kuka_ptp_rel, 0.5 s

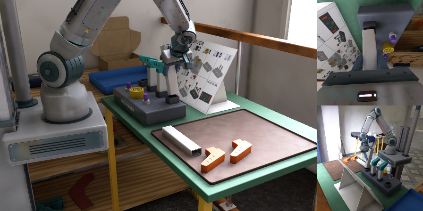R joints 39 34 52 120 21 36 -111, 480 163 198, -3 62 -78, -98 -17 -10, 39. Torso joints 548. Base. Camera 37 -1063 560, 28 89 -36, 95 -31 -2

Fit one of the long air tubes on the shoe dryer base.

PTP_REL {A1 -0.78, A2 1.05, A3 -0.43, A4 0.38, A5 -0.29, A6 -1.45, A7 -0.09}
GRIP(28.1)
